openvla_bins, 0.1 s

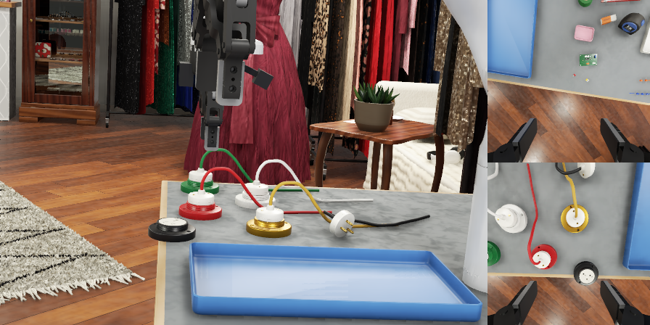R -56 -41 1287, -6 98 21, 12 21 -97, 85. L -23 -70 716, -7 98 21, 25 22 -95, 85. Camera 380, 7 -98 -21

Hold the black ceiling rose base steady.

119 142 120 128 130 128 255 128 128 128 128 128 128 255
